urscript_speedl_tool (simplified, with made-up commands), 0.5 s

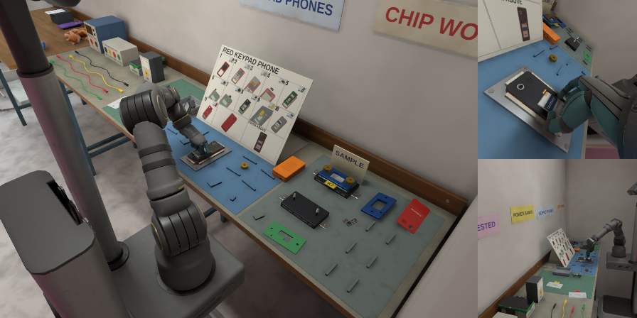R -120 683 869, 8 99 14, 69 4 -72, 18, tips 14 18 91, 14 60 92, 5 37 55. Base. Camera 704, 1 63 78, 100 -1 0

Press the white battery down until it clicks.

speedl(in_tool([0.000, 0.000, 0.001, 0.00, 0.00, 0.00]), a=5)
rq_move(188)
set_thumb([0.000, -0.002, 0.000])
set_index([0.000, 0.008, 0.000])
set_middle([0.000, 0.000, 0.010])
set_base([0.000, 0.000, 0.000])
